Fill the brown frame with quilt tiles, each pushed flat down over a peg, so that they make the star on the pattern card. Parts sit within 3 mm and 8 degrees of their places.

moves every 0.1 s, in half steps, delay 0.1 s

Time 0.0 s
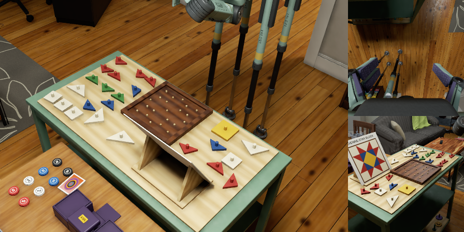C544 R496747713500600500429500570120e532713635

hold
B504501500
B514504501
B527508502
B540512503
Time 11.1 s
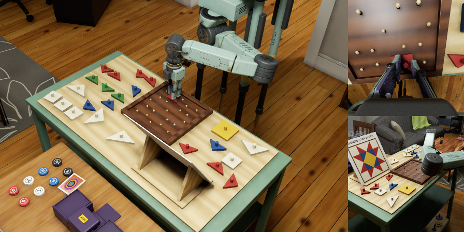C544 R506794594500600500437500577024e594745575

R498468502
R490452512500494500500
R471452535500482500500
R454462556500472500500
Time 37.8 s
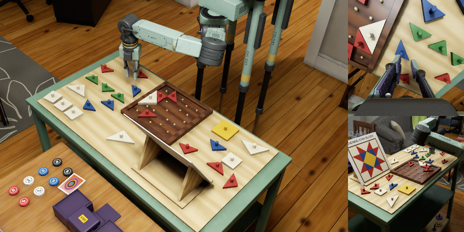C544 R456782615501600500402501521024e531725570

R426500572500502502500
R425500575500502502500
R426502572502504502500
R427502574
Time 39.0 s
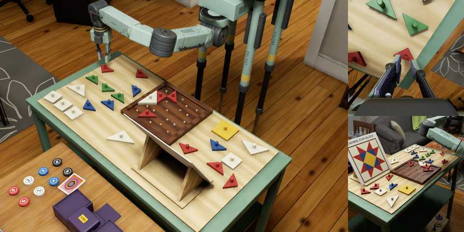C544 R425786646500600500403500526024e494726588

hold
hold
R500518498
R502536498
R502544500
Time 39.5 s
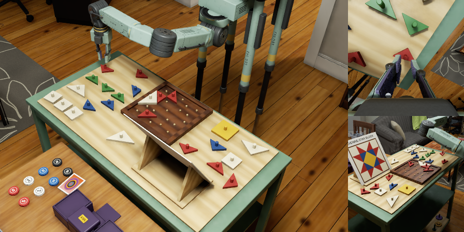C544 R425788646500600500403500526024e494728588

R502544500
R500534500
R500522500
R500512500
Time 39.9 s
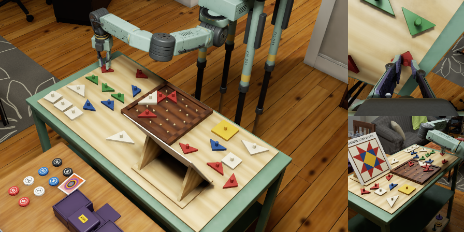C544 R425796646500600500403500526024e494731587

hold
hold
hold
R500498500500500500483
hold
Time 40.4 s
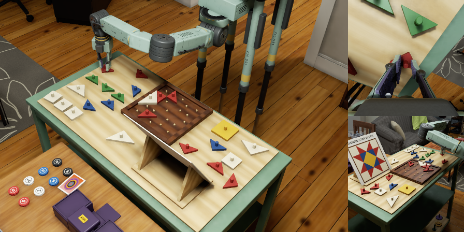C544 R425797646500600500403500526024e494731587

hold
hold
hold
hold
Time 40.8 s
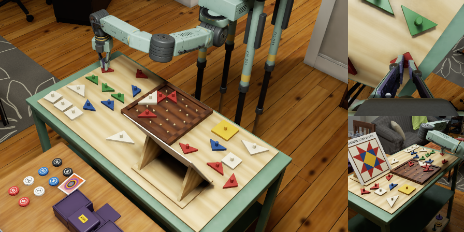C544 R425797646500600500403500526011e494731587

hold
hold
R500484500
R500454500
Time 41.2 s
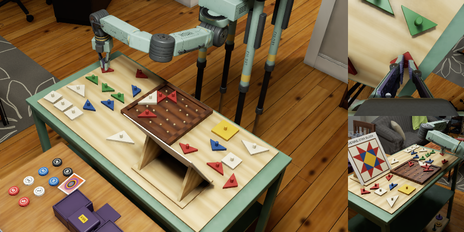C544 R425796646500600500403500526010e494731587

R508430489500498500500
R526420470500492500500
R544432444500486500500
R557456426500482498500
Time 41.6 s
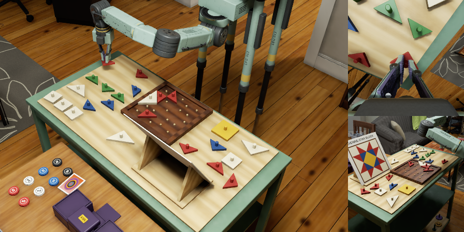C544 R430781640499600500402499520010e502723584

R566480419500480498500
R568494416500478498500
R569500414500478498500
R567502414500478498500
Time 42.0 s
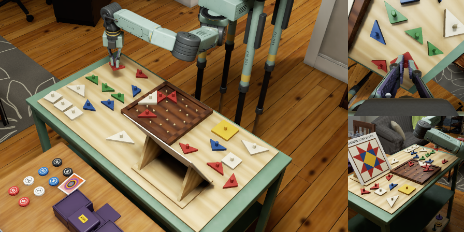C544 R444778622500600500400500505010e521722574

R569502412500476498500
R567500414500478498500
R567500414500478500500
R567500412500478500500
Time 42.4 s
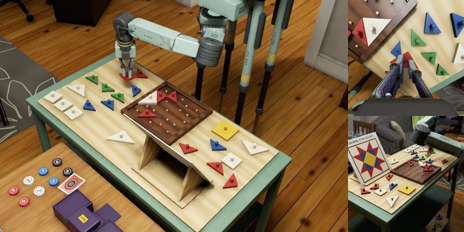C544 R459778603499600500401499488010e543723569

R569502412500478498500
R567504414500478498500
R564516419500480498500
R552534433500484498500
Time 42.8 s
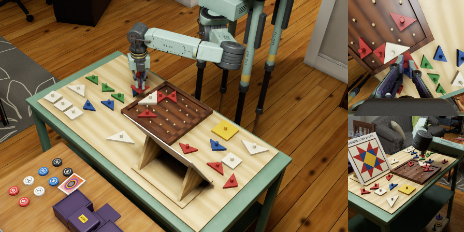C544 R473780585500600501404500472010e562726569

R537546454498488498500
R517548479498494500500
R503534495
R498516500
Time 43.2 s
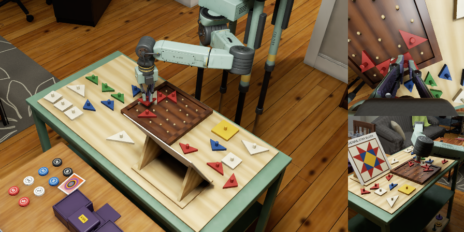C544 R478789579500600500406500467010e568731568

hold
hold
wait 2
R500502500500504500500
R502506500500510500500
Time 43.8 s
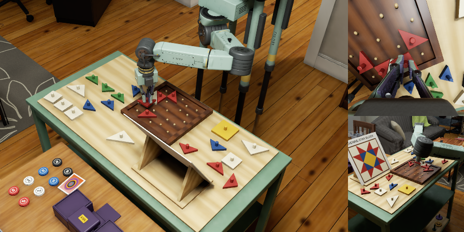C544 R478789579500600500405500468010e568731568

R502510502500510500500
R502512500
R500512500
R500510500
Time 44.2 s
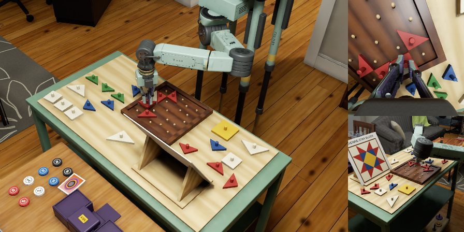C544 R479791579500600500404500472010e568732568

R500510500
R500512500
R500510500
R500508500
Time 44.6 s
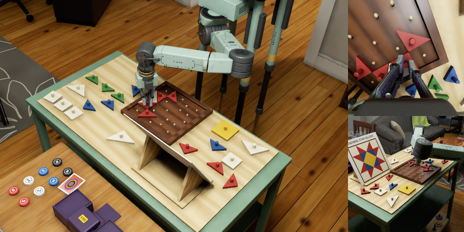C544 R478794579500600500404500472010e568733568

R500506500
hold
hold
R500500500
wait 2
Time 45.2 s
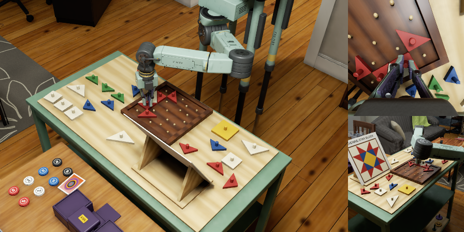C544 R478794579500600500404500472010e568733568

hold
R500500500500500500514
hold
hold
hold
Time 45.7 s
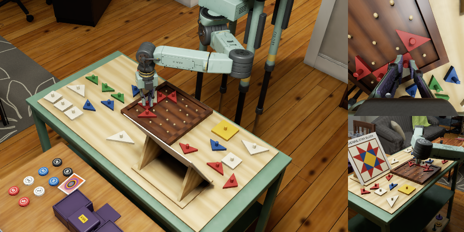C544 R478794579500600500404500472023e568733568

hold
hold
R498490500
R496464501
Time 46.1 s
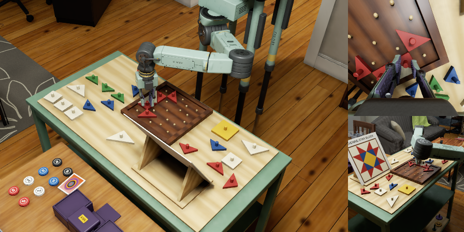C544 R478793579500600500404500472025e568733568

R481446507
R447450521
R416466530
R402482534
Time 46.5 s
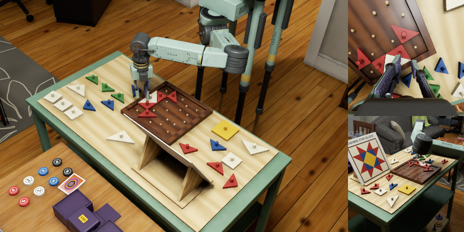C544 R468783583500600500404500472025e557728568

R396492537500502500500
R396498537
R396502537
R394502537
